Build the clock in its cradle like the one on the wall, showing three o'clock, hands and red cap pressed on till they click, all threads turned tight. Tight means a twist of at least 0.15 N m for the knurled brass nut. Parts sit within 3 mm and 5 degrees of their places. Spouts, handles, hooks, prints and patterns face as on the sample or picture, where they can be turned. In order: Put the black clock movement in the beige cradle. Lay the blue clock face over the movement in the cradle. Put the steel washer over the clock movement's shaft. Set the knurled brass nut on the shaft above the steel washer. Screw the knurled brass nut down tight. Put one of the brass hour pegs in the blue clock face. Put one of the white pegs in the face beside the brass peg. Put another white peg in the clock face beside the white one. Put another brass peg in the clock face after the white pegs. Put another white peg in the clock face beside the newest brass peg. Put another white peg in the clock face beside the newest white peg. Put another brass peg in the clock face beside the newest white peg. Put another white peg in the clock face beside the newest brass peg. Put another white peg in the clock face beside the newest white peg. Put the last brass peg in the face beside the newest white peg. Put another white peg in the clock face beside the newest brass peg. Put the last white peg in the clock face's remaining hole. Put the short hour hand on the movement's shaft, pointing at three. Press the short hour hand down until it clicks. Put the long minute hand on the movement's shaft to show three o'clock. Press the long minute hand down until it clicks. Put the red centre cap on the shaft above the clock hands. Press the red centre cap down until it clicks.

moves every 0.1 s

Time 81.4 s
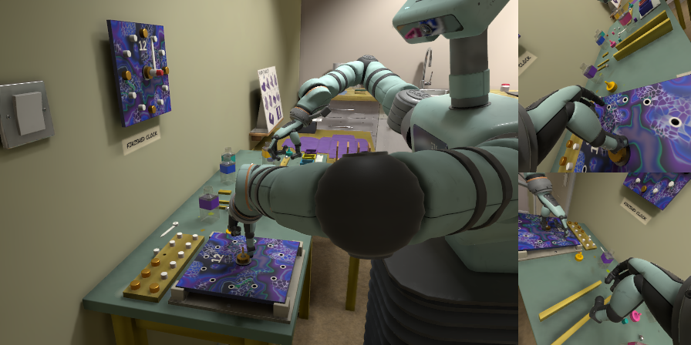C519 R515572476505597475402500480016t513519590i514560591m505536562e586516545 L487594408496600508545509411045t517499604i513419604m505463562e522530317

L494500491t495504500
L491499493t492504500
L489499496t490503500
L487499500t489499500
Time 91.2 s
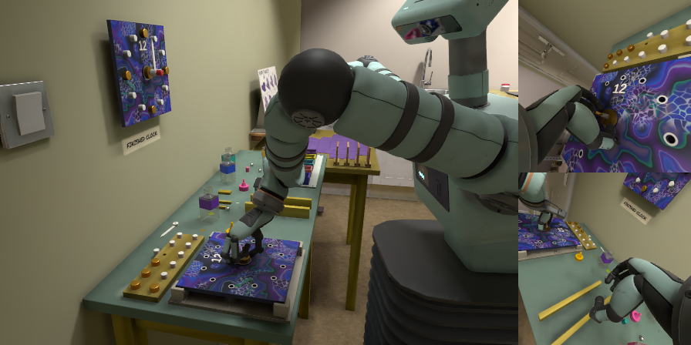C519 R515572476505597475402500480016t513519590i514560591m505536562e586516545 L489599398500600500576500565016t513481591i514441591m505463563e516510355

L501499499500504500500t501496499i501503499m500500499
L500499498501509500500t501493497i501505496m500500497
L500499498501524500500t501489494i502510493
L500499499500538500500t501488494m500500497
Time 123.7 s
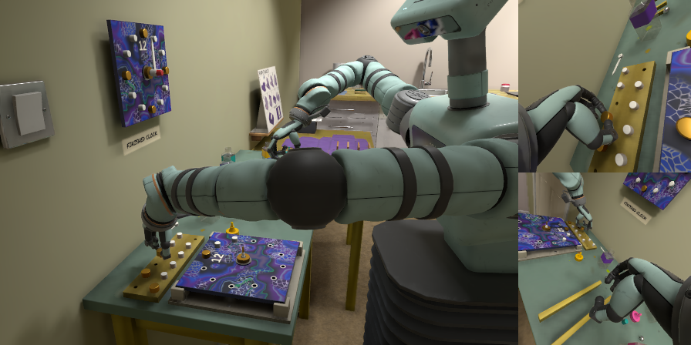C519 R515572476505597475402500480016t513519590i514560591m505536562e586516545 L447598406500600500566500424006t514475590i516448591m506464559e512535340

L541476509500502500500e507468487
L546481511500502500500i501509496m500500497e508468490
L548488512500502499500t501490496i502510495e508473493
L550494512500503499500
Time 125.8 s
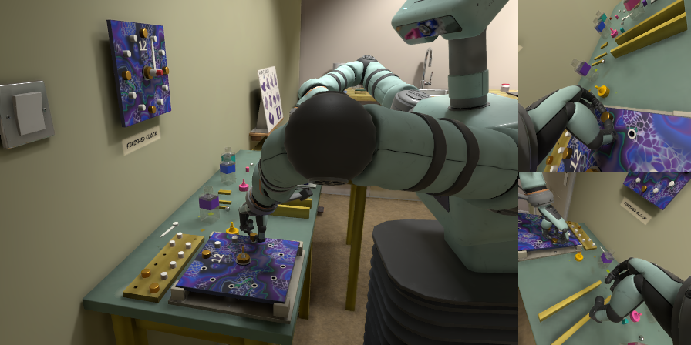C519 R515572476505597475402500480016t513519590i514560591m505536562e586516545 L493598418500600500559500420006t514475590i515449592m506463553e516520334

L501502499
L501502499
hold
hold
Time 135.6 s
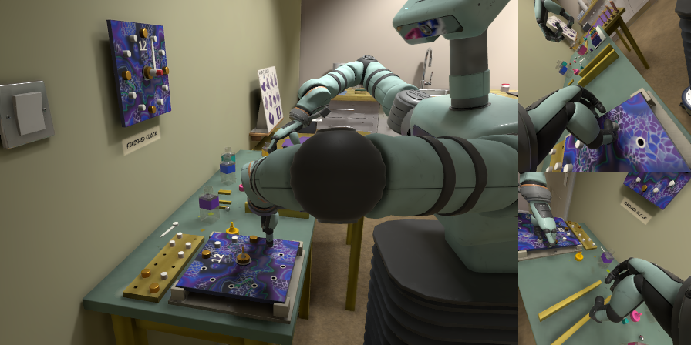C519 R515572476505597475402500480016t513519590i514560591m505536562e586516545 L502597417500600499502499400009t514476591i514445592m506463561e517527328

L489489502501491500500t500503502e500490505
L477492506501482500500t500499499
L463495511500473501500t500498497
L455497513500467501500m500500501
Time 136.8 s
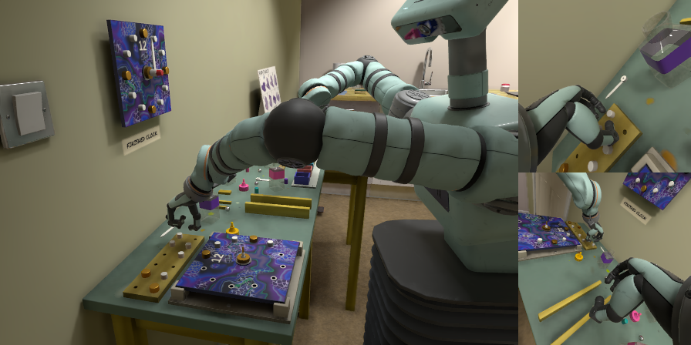C519 R515572476505597475402500480016t513519590i514560591m505536562e586516545 L451600432501600500596499471010t515477590i514445592m506463562e511527367

L493516501500494501500
L500508499
hold
L502499499500500501500
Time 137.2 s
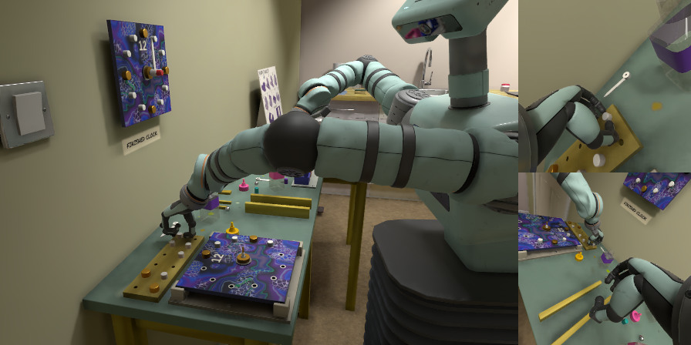C519 R515571476505597475402500480016t513519590i514560591m505536562e586516545 L449605432501600500597499476010t515477590i514445592m506463562e511531370

hold
hold
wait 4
L501498498
hold
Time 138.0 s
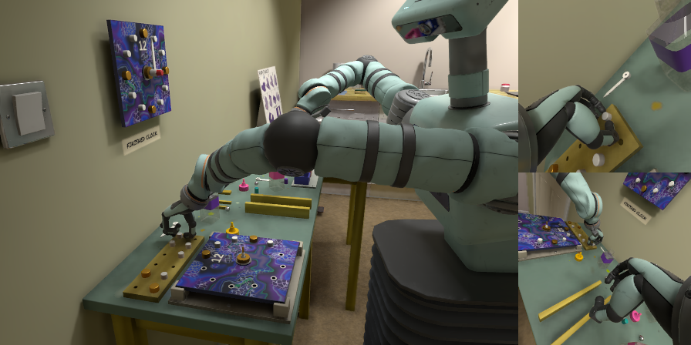C519 R515572476505597475402500480016t513519590i514560591m505536562e586516545 L449605432500600500597500476010t515477590i514445592m506463562e511531370

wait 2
Lt500496500i501505500
L501498499
Li501505500
Lt500497500i500505500
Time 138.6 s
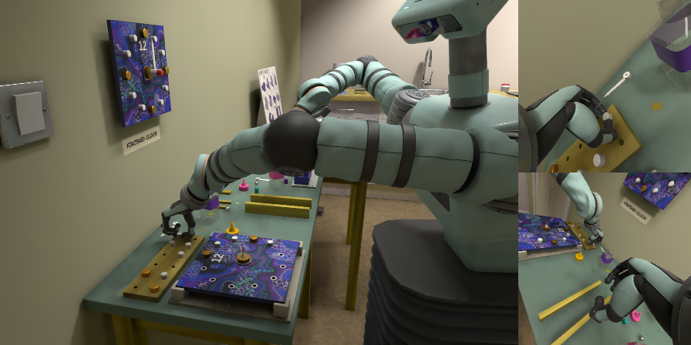C519 R515572476505597475402500480016t513519590i514560591m505536562e586516545 L449605432500600500597500476005t515473590i515449592m506463562e511531370

Lt499500500i500501500
L501497499t500500499i500503498m500500499
L502491499t500497497i501505496m500500497
L505484497t501493496i502508495
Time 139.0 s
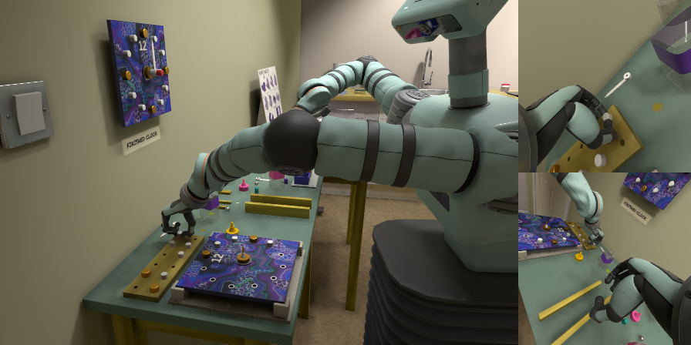C519 R515572476505597475402500480016t513519590i514560591m505536562e586516545 L449604432500600500597500476004t514474590i515451591m506463561e512530370

L517479491i501506497m500500497
L530477485t501492497i501507497m500500497
L539479480
L544482478m500500497
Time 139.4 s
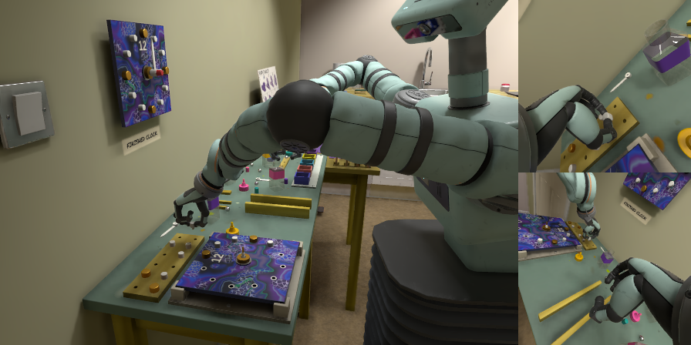C519 R515572476505597475402500480016t513519590i514560591m505536562e586516545 L460595427499600500597501476002t515473590i515452591m506463558e513518361

Re497500499 L546487477i501508497e509473476
L546492477e510476479
L547495477m500500498
L547498477
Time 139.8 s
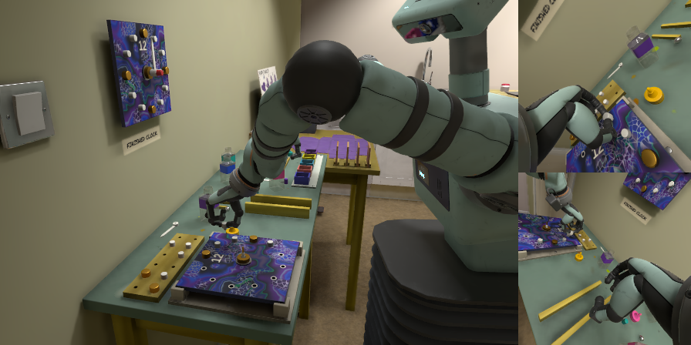C519 R515572476505597475402500480016t513519590i514560591m505536562e586516545 L480591417499600500597501476002t515473590i515452592m506463555e517507350

L548501476
L547502476m500499498
L545502477
L542503480
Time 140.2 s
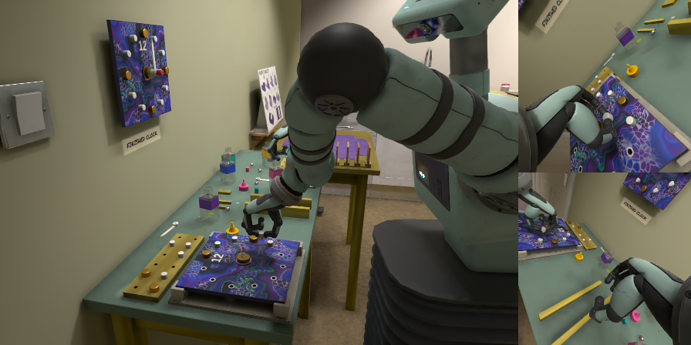C519 R515572476505597475402500480016t513519590i514560591m505536562e586516545 L500592408499600500597501476003t515473590i515452592m506462553e520504342

L529506486e501500497
L516508492
L507506497
hold
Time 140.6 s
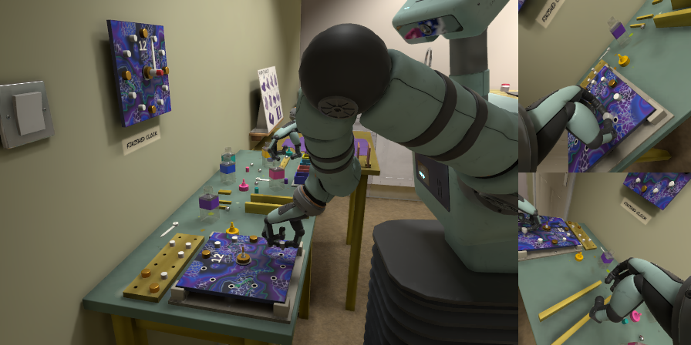C519 R515572476505597475402500480016t513519590i514560591m505536562e586516545 L508595404500600500597500476003t515473590i515452592m506462553e520504341

hold
hold
hold
L499502499
L498506499
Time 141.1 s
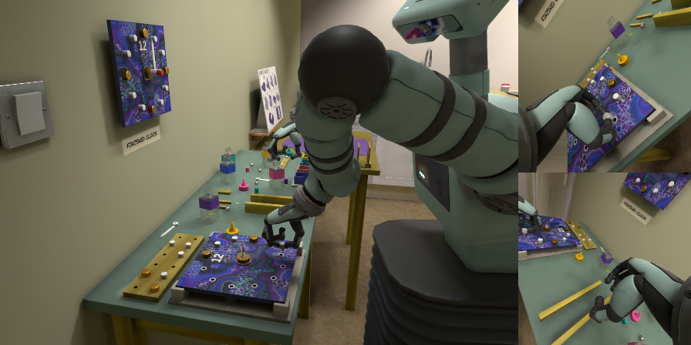C519 R515572476505597475402500480016t513519590i514560591m505536562e586516545 L508596404500600500597500476003t515473590i515452592m506462553e520505342

L499506499
L500504499
L501503499
L501503499
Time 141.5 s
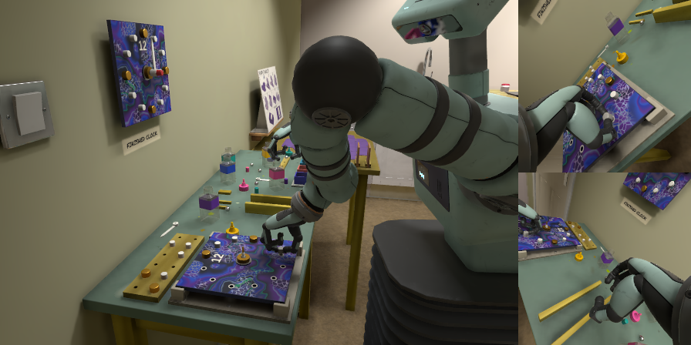C519 R515572476505597475402500480016t513519590i514560591m505536562e586516545 L507598404500600500597500476003t515473590i515452592m506462553e519507342

hold
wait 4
L501499499t501496499i501504498
Lt500501500i500501500
L501497499i500499500
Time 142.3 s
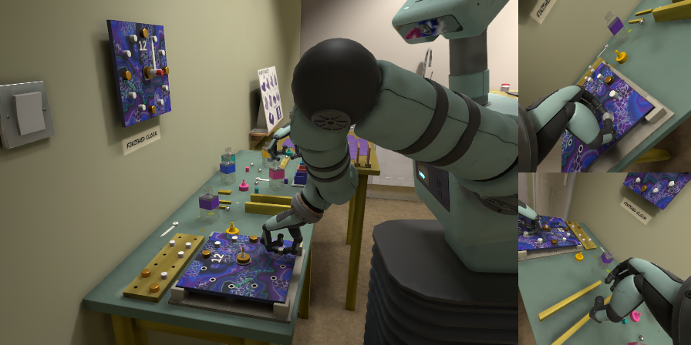C519 R515572476505597475402500480016t513519590i514560591m505536562e586516545 L507599404500600500597500476004t515473590i515452592m506462553e519507342

L501495499t500502500i500498500
L501490499t500502500i500498500
L500487500t500503500i500497500
L494492502t499506500i499492499m500501504
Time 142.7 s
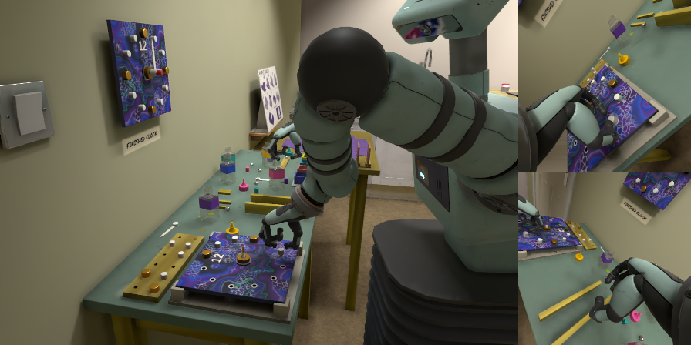C519 R515571476505597475402500480016t513519590i514560591m505536562e586516545 L507595404500600500597500476008t515476590i515449592m506462553e520505341

L489499503t500503500m500500505
L492508502m500500505
L497514500m500500505
L500512499m499500504
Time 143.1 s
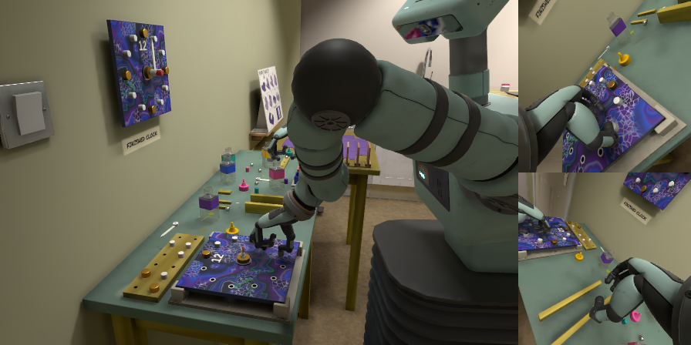C519 R515571476505597475402500480016t513519590i514560591m505536562e586516545 L504598405500600500597500476012t514477588i514442591m506463559e519508342

L501511498t500501502m499501504
L500511498
L499508498t501504505
L499499498t501505506e501497501
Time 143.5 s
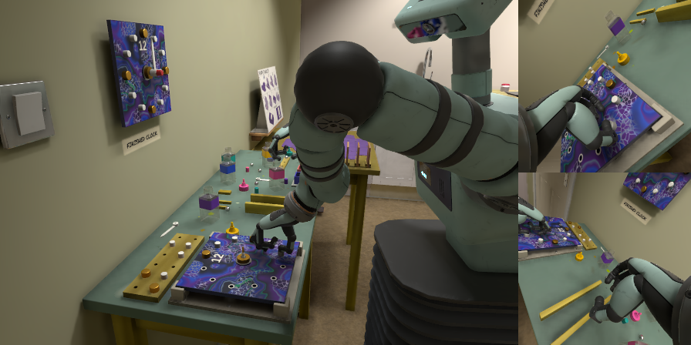C519 R516572476505597475402500480016t513519590i514560591m505536562e586516545 L504599405501600500597499476010t514476586i514442591m505464562e518509342

L498490498t501506507e505489499
L495486498501501501500t501506506
L491485497501503501500t500503503
L478486495500506501500t500499499
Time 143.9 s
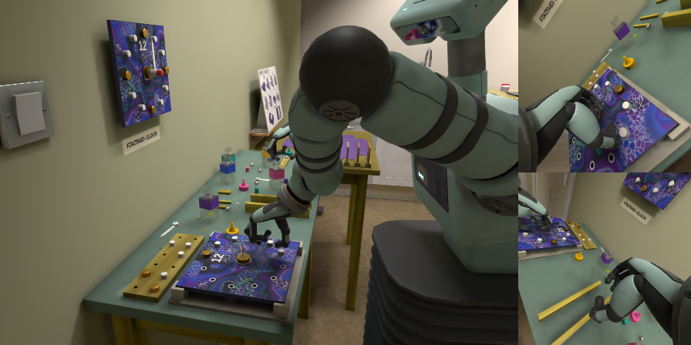C519 R515572476505597475402500480016t513519590i514560591m505536562e586516545 L500594404500600500596500473016t515482593i514442591m505464562e521505339

L463485493500509500500
L454486492500511500500
L451488492501511500500
L451492492501512501500t500499499e499504497
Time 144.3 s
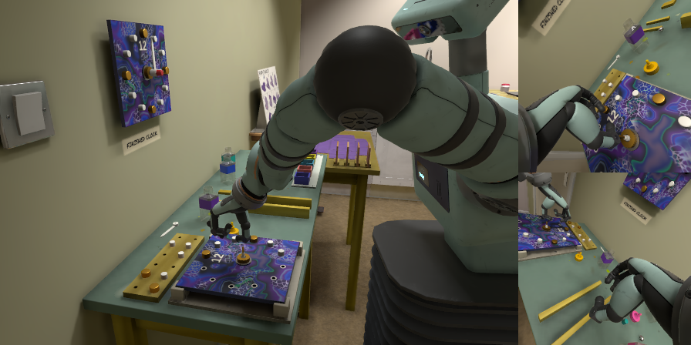C519 R515572476505597475402500480016t513519590i514560591m505536562e586516545 L479589401501600500591499458014t514480591i514442591m505464562e523505332

L451496491500512501500
L452501492500512501500
L452507492500512501500
L452514492500511501500
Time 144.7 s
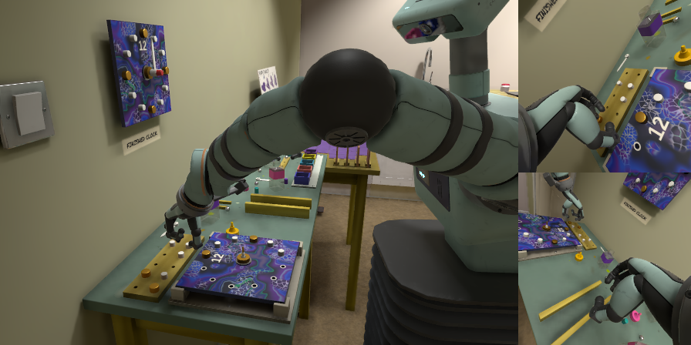C519 R515572476505597475402500480016t513519590i514560591m505536562e586516545 L457591398500600500582500442014t515479590i514442591m505464562e520510334

L455520493500511501500
L460524494500510501500
L467526494500508500500
L482524496500505500500
